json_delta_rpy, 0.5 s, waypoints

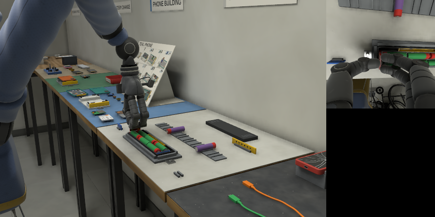R 509 -312 36, -1 -10 -99, -12 -99 10, 0, tips 0 -12 158, 15 10 160, -15 10 160. Base. Camera -19 -1338 402, 51 82 -25, 84 -54 -3

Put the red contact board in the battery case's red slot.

{"arm": {"position": {"x": 0.5, "y": -0.2, "z": -7.4}, "thumb": {"thumb_x": 0.0, "thumb_y": 4.0, "thumb_z": -2.1}, "index": {"index_x": 0.0, "index_y": -3.6, "index_z": -1.9}, "middle": {"middle_x": 0.0, "middle_y": -3.7, "middle_z": -1.9}}, "base": {"forward": -0.2, "left": 0.2, "turn_left": 0.0}}
